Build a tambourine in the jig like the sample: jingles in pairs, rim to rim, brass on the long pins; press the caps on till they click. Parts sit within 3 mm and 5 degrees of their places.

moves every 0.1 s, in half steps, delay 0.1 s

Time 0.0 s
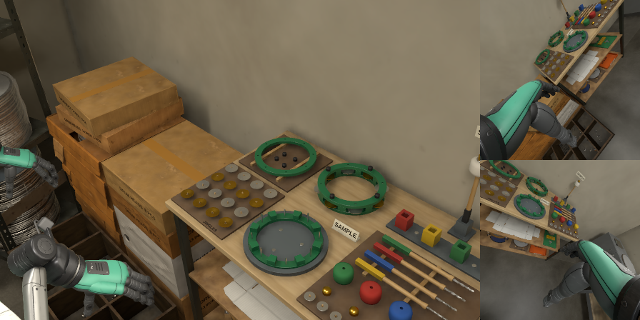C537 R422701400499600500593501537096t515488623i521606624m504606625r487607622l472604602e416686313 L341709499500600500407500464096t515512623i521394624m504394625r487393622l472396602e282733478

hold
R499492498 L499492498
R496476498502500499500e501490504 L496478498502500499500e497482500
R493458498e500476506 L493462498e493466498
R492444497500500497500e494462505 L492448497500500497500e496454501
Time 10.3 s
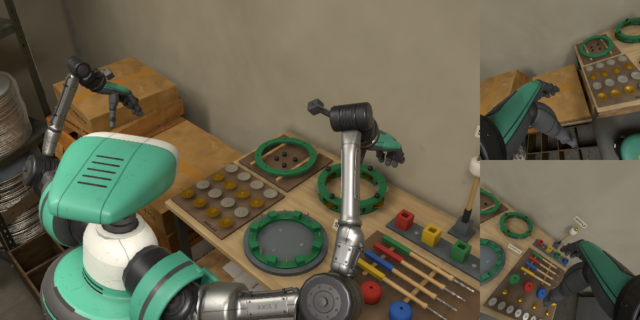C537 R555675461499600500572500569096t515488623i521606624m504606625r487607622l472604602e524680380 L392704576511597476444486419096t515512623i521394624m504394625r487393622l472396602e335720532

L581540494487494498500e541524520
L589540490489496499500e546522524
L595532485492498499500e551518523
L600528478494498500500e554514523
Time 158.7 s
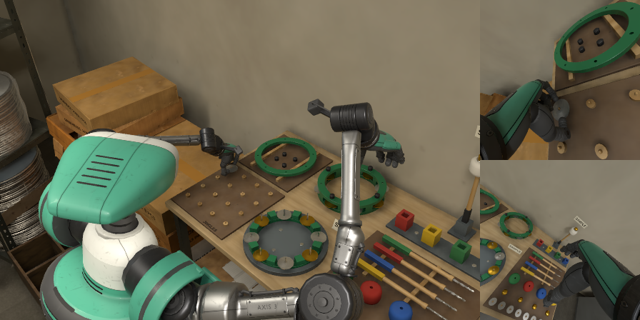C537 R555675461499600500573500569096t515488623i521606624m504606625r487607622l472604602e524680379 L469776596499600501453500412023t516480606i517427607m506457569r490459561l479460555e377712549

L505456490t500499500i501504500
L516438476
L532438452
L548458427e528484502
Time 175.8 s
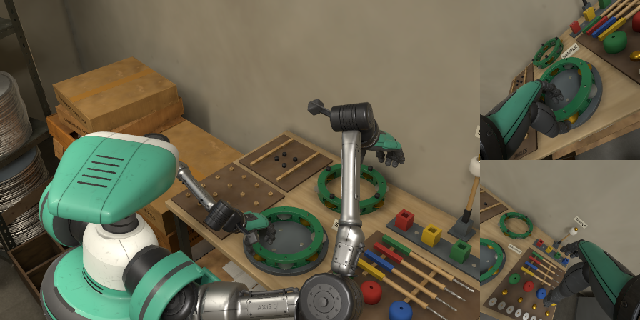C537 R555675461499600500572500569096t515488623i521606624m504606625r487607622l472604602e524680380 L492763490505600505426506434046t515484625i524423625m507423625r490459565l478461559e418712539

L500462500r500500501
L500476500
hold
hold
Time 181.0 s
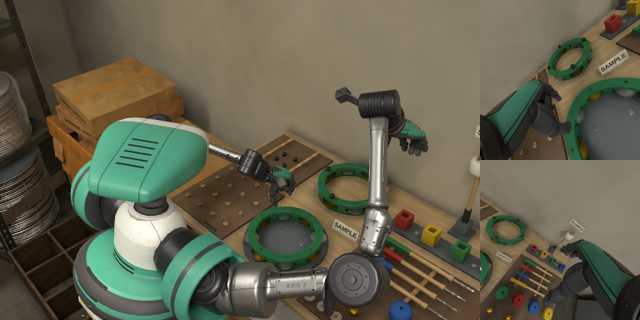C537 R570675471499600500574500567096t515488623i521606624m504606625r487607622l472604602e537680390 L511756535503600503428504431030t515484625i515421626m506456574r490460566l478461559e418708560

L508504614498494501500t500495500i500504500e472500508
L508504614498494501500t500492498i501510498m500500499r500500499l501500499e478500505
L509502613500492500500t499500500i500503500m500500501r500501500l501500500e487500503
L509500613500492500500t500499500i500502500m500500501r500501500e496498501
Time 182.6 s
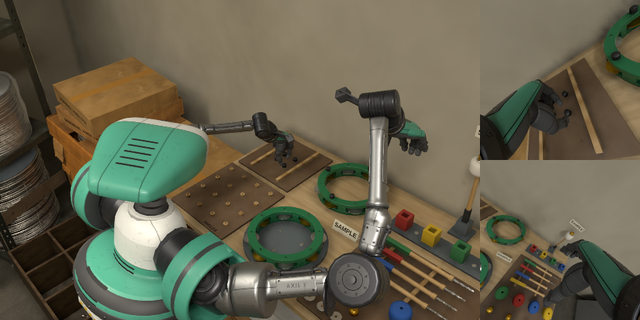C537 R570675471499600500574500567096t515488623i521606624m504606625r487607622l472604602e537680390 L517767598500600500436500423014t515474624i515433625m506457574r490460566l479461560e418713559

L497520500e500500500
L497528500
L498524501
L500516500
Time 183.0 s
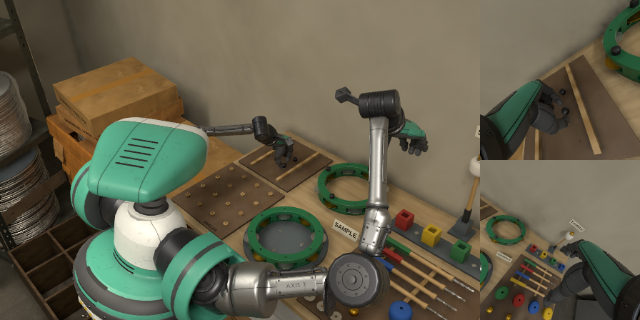C537 R570675471499600500574500567096t515488623i521606624m504606625r487607622l472604602e537680390 L517772598500600500436500423014t515474624i515433625m506457574r490460566l479461560e418713559

hold
hold
L499498498t500495500i500504500
L499496498
L500496500t500495500i500505500
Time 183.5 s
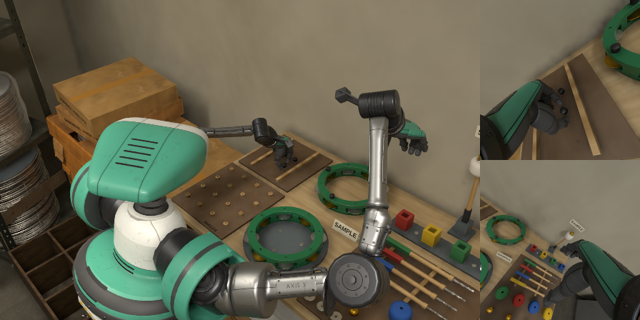C537 R570675471499600500574500567096t515488623i521606624m504606625r487607622l472604602e537680390 L517773598501600500436500423014t515474624i515433625m506457574r490460566l479461560e418714559

Lt500496500i500505500
Lt500497500i500505500
Lt499496500
Lt500498499i500503499
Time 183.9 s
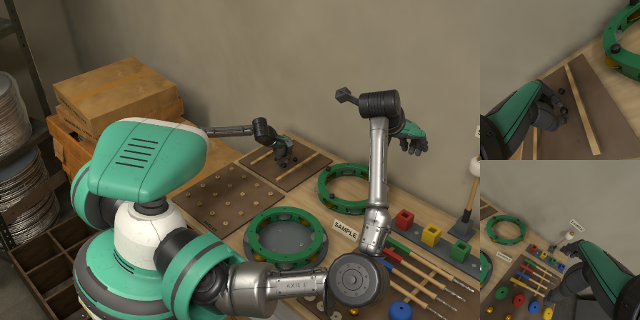C537 R570675471499600500574500567096t515488623i521606624m504606625r487607622l472604602e537680390 L517772598500600500436500423006t515468624i516439626m506457574r490460566l479461560e418714559

Lt501494498i501506498m500500497r500500497l500500497
Ll501500497
Lt501492498i501507498m500500497r500500497
L500496500m500500497r500500497l501499498
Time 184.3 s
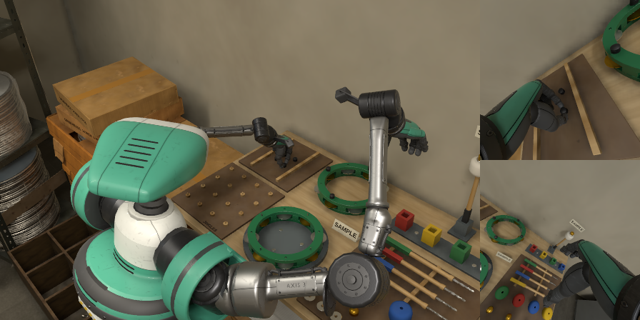C537 R570675471499600500574500567096t515488623i521606624m504606625r487607622l472604602e537680390 L517772598500600500436500423004t515467624i516440625m506457573r490460565l478461558e418714559

L500482500m500500497r500500497l500500498
L500464497t500493498m500500497r500500497l500500498
L501440483500502500500m500500497r500500497l500500498
L506428464500506500500
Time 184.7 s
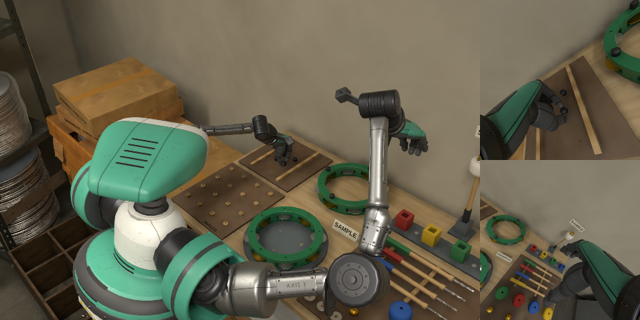C537 R570675471499600500574501567096t515488623i521606624m504606625r487607622l472604602e537680390 L517770598500600500436500423004t515467624i516440625m506456569r490460561l479460555e417713560

L512438434500508500500m500500497r500499498l500499498
L517460409500510500500e500480503
L518482395500510503500
L520492391498510501500m500499499r499499499l500499499
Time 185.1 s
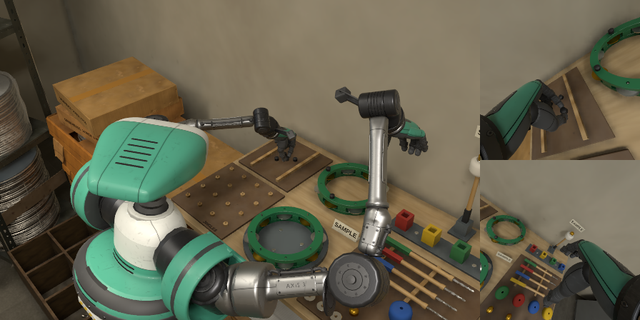C537 R570675471499600500574500567096t515488623i521606624m504606625r487607622l472604602e537680390 L519757586501600500432501426004t515467624i516440625m506456565r490459558l478459553e416708560

L520498388500510500500
L519500389500512500500
L519500389498512501500e526496491
L519500389498510501500e532494488
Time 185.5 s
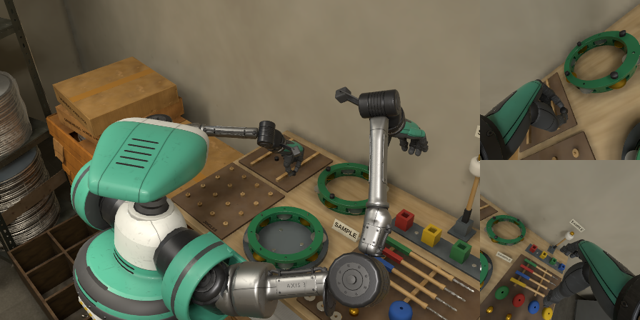C537 R570675471499600500574501567096t515488623i521606624m504606625r487607622l472604602e537680390 L523756563500600501427501432004t515467624i516440625m506455564r490459557l478458552e419708560

L520500388500510500500e537498484
L519500389500510500500e541502481
L518502395497510500500e543502479
L516506405497508500500
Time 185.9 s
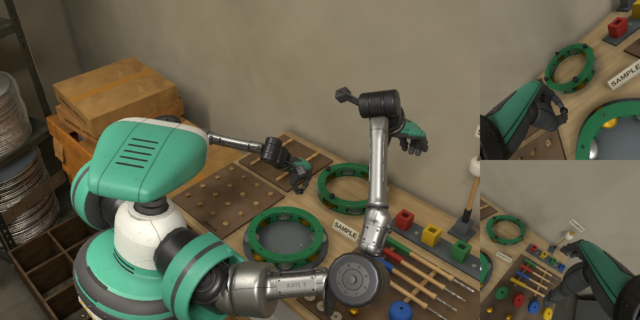C537 R570675471499600500574500567096t515488623i521606624m504606625r487607622l472604602e537680390 L526756540500600501422501437004t515467624i516440625m506455564r490459557l478458552e427708556

L511510430500506500500
L508510454500504500500
L503508479
L500502494
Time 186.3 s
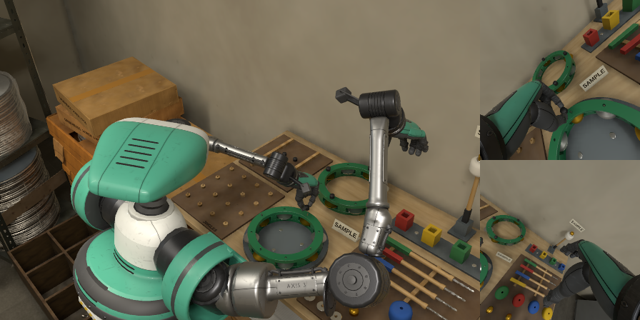C537 R570675471499600500574501567096t515488623i521606624m504606625r487607622l472604602e537680390 L529758525500600500420500441004t515467624i516440625m506455564r490459557l478458552e434709553

hold
Lt502493498r500499500
hold
L502502499
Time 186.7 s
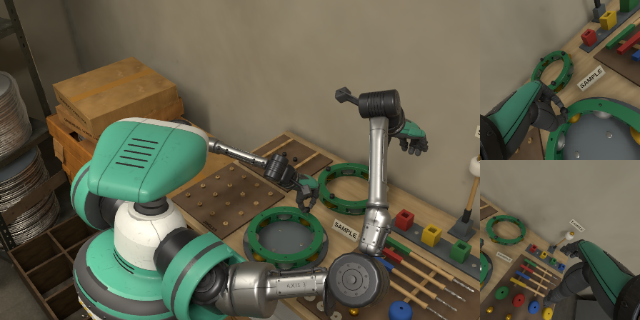C537 R570675471499600500574500567096t515488623i521606624m504606625r487607622l472604602e537680390 L529759524500600500419500441004t516467624i516440625m506455564r490458557l478458552e434709552

L503504500
L503506500
L500506500
L500508500
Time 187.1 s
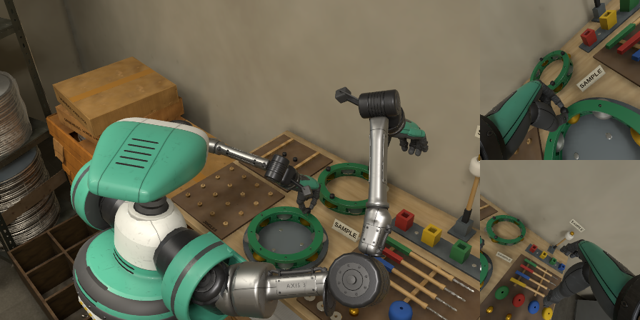C537 R570675471499600500574500567096t515488623i521606624m504606625r487607622l472604602e537680390 L529760524500600500419500441004t516467624i516440625m506455564r490458557l478458552e434710552

L498508501
L500508500
L499508498t500494499
hold
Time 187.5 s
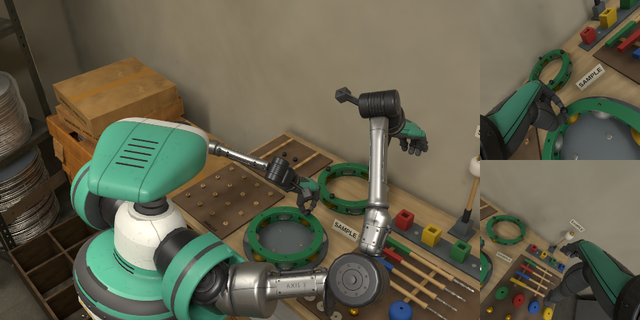C537 R570675471499600500574500567096t515488623i521606624m504606625r487607622l472604602e537680390 L529762524500600500419500441004t516467624i516440625m506455564r490458557l478458552e434711552

hold
L500500500
hold
hold
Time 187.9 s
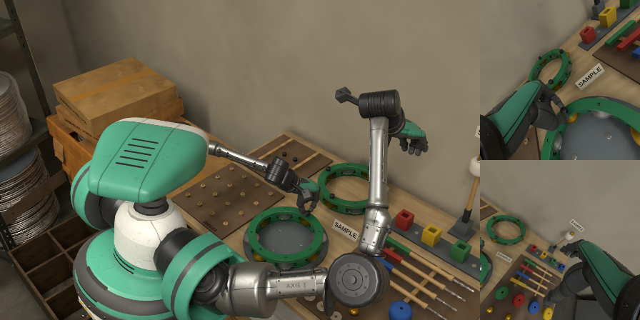C537 R570675471499600500574500567096t515488623i521606624m504606625r487607622l472604602e537680390 L529762524500600500419500441004t516467624i516440625m506455564r490458557l478458552e434711552

hold
Lt500496499i500503499
Lt500499500i500500501
Lt500501500i500499500
Lt500502500i500499500
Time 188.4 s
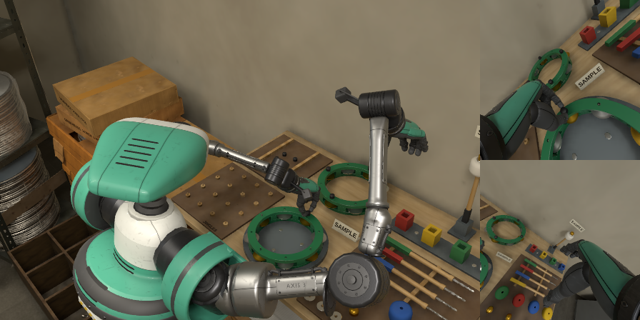C537 R570675471499600500574500567096t515488623i521606624m504606625r487607622l472604602e537680390 L529762524500600500419500441005t516467625i515440626m506455564r490458557l478458552e434711552

Lt500503500i500498499
Lt500503500i499497500
Lt500504500i499495500m500500502r500501502l500501501
Lr500503504l501502505
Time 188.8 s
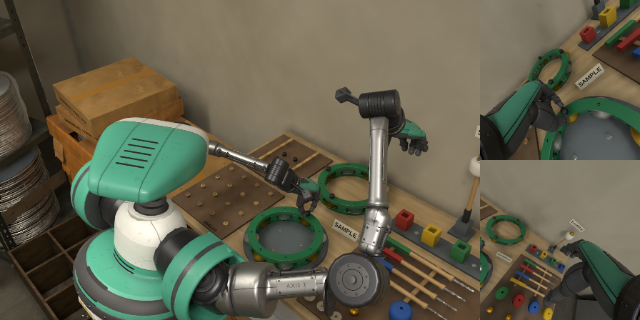C537 R570675471499600500574500567096t515488623i521606624m504606625r487607622l472604602e537680390 L529762524500600500419500441009t515470625i515438625m506455564r490458557l478458552e434711552

Li500497500m500502505r500502506
Lm500501504l500501502
Lr500499503l500500502
Lm500500502r500500502
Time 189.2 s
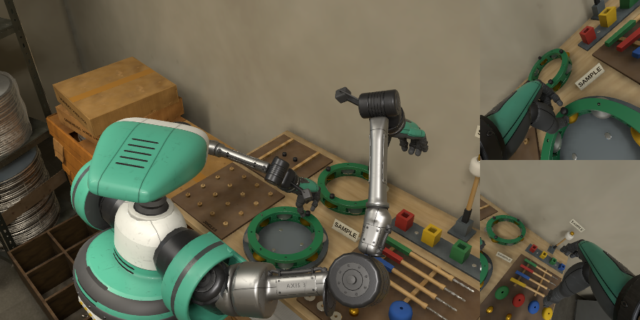C537 R570675471499600500574500567096t515488623i521606624m504606625r487607622l472604602e537680390 L529762524500600500419500441013t515473625i515433626m507457569r490460563l479461556e434711552

L500494500m500500502r500500502
L500486500m500500502r500500502l500500502
L495482497m500500502
L486482493m500500502
